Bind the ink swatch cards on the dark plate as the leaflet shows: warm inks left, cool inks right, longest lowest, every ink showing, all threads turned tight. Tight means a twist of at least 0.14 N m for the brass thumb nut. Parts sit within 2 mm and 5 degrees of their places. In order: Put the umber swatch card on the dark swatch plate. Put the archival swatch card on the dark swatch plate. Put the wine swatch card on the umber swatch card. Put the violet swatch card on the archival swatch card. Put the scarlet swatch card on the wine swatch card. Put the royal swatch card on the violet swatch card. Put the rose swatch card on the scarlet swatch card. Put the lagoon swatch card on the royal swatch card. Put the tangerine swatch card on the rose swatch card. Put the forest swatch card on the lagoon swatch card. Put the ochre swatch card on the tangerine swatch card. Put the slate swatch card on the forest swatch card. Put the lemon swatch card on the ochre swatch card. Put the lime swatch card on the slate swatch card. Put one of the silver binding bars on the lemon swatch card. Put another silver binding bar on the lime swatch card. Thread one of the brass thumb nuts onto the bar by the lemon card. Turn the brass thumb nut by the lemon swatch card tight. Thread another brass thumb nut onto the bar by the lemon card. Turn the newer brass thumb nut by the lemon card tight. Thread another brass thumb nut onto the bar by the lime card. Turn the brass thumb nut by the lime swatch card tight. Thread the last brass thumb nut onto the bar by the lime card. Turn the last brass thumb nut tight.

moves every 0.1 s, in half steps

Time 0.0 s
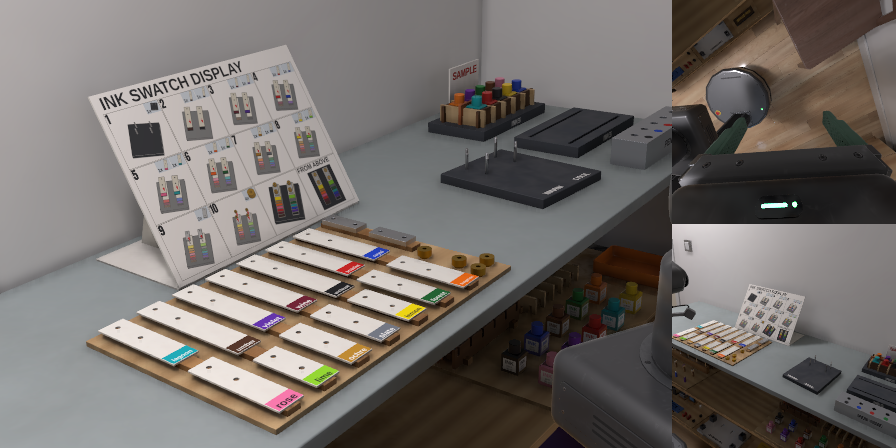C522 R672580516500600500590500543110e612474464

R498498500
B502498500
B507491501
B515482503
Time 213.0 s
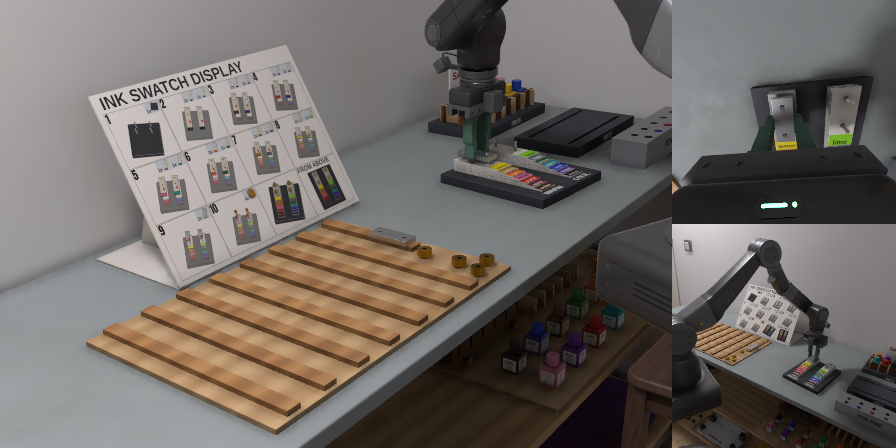C522 R560636648500600500570500571027e578512585

R498504500
R498504500
hold
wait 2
R500500498
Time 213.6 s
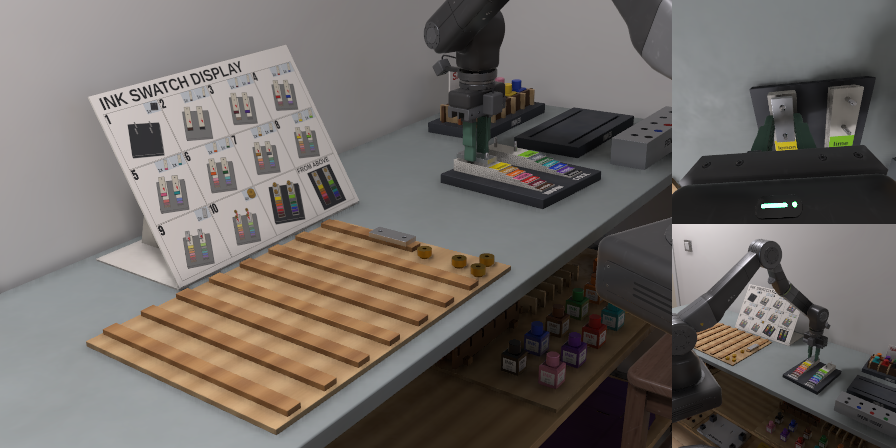C522 R560637648500600500570500571027e577513585

R502502498
R502502498
R502502498
hold
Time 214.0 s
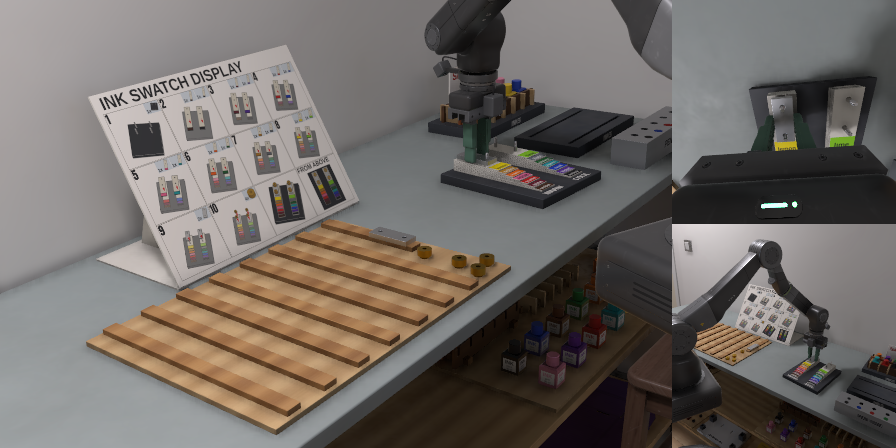C522 R560638648500600500570500571027e578513586

R500500498500502500510
R500498498500502500508
hold
hold
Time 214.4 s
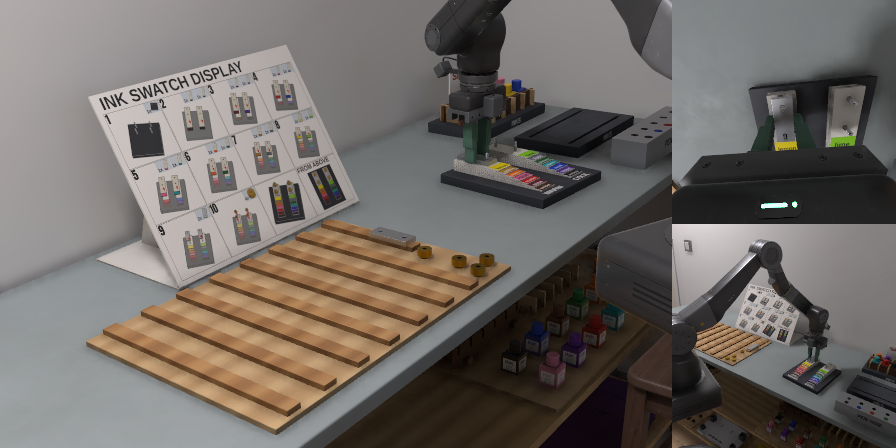C522 R560638648500600500571500571027e577513586

hold
hold
hold
hold
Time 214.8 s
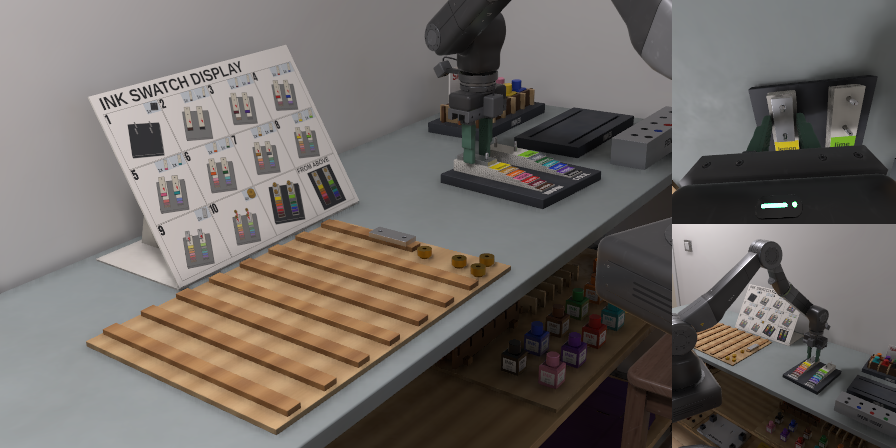C522 R560638648500600500571500571035e578513586

hold
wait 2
R500492498
R500482498
R501464496
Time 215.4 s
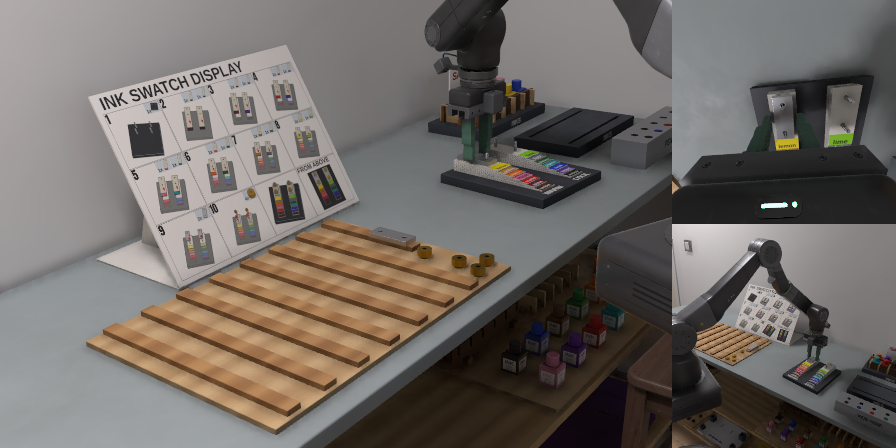C522 R560636648500600500571500571035e578512585

R498452491
R486458475502498500500
R474474452
R463488430500496500500
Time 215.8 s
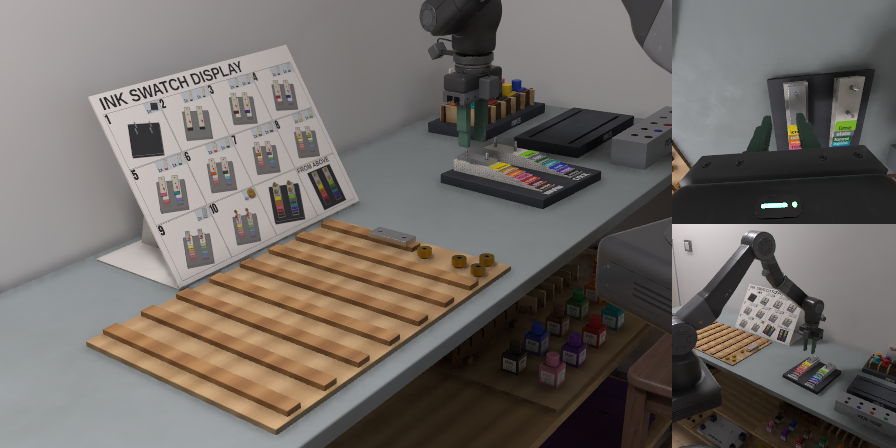C522 R556628641500600501570500572035e578506579

R453496414
R447500402498496500500
R446498400500496500500
R446498400500496500500
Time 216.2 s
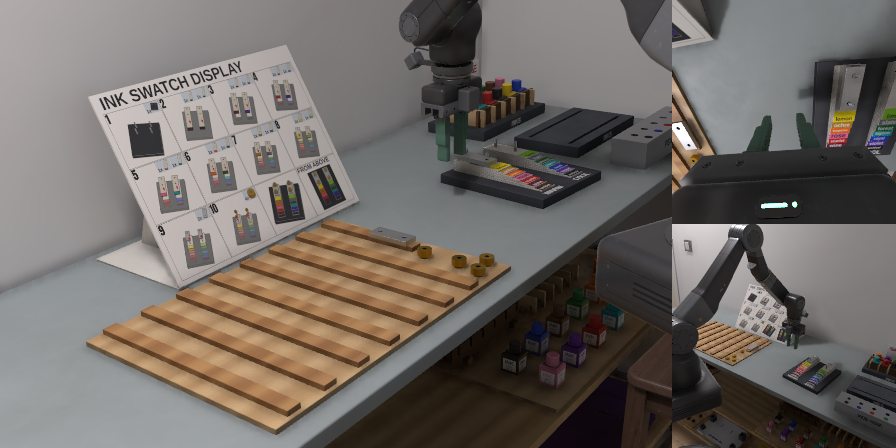C522 R546628623500600500568500573035e572500568

R446498400500496500500
R446500400500496502500
R446498400498496502500
R448498400498496500500
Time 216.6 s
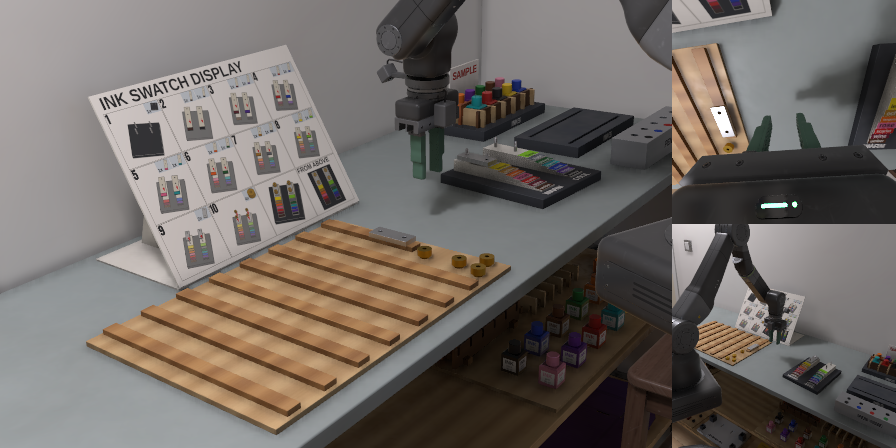C522 R534628602500600500566500575035e565496555

R446498400500496500500
R447500402500496500500
R452504409
R463518428498498502500
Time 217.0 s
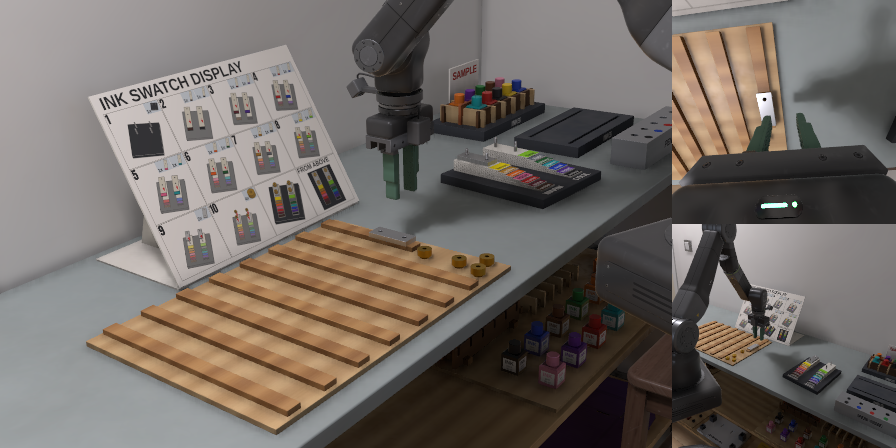C522 R521629579501600501564499577035e559494543

R473534448498498502500
R487546471
R496548487
R501536496
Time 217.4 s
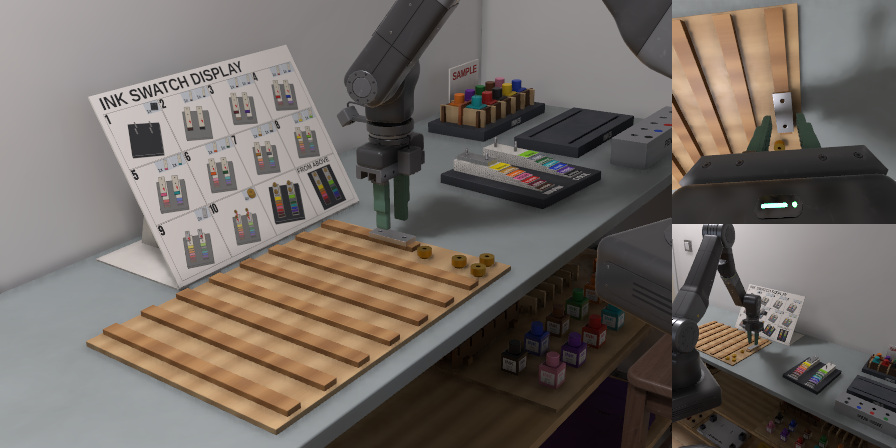C522 R518638574500600500563500577035e552500541

R502520500
R502508500
hold
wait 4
R504498501
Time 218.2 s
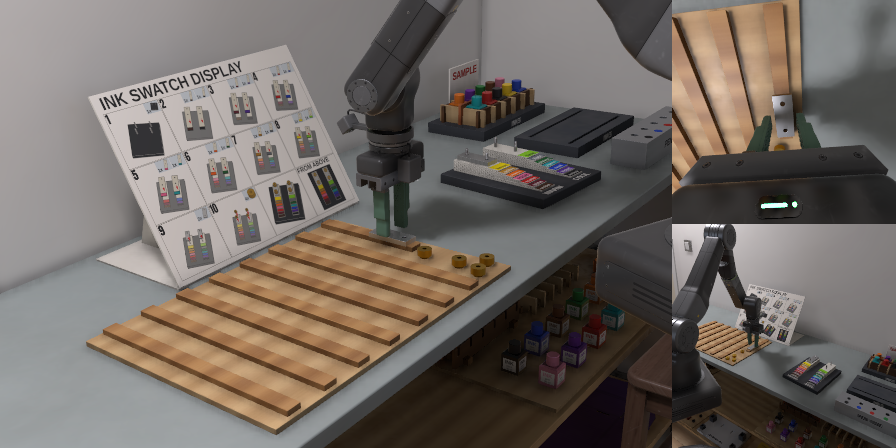C522 R518641574500600500563500578035e550502542

hold
hold
hold
R504500499
R504502501
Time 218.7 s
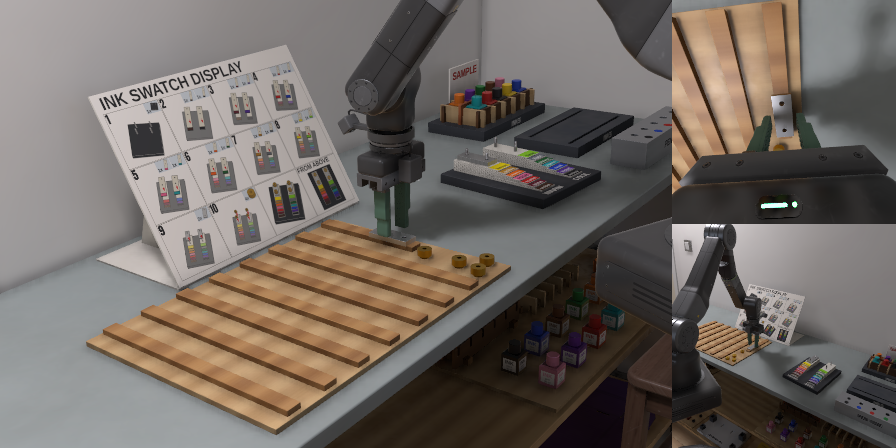C522 R518641574500600500563500578035e550502542

R502508500
R502512500
R502510500
R502504500
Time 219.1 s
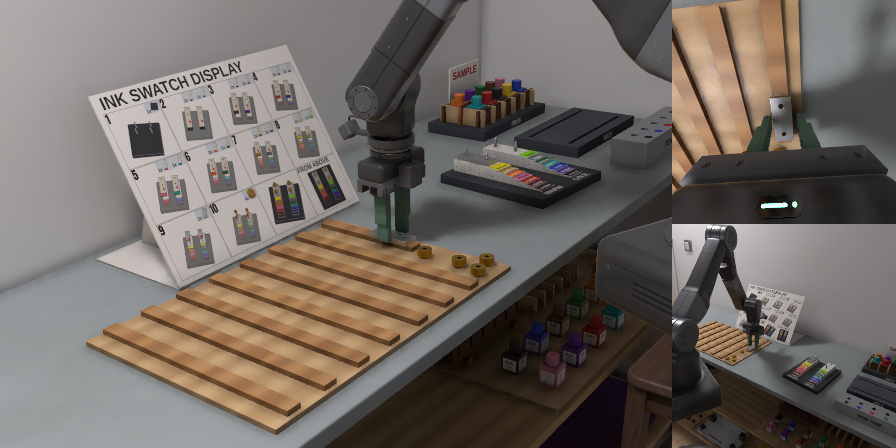C522 R518644574500600500563500578035e549503542

hold
R502498498502500500465
hold
hold
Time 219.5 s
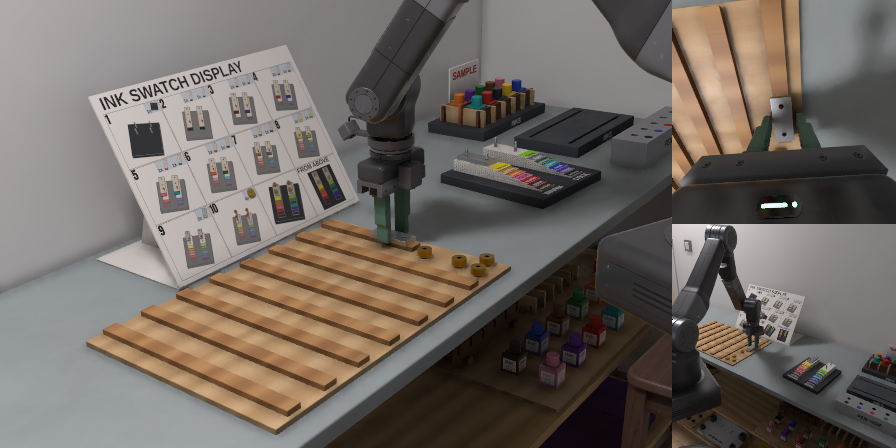C522 R518644574500600500563499578035e549503542

hold
hold
hold
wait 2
R502490500
